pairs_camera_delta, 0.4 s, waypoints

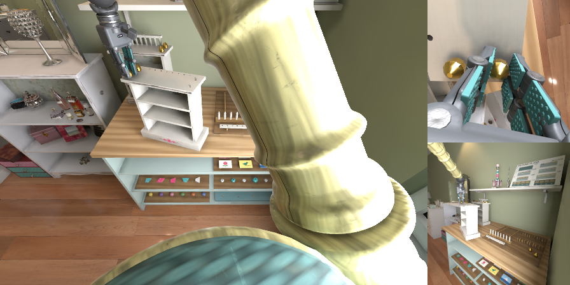R -324 -273 648, 0 69 72, -56 60 -57, 21. Base. Camera 615, 0 -69 -73

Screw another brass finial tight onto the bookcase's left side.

position x=+0 y=+2 z=+1 rotation rx=+0.1 ry=-16.6 rz=-18.0 grip=+12 | base forward=+0 left=+0 turn_left=+0.0
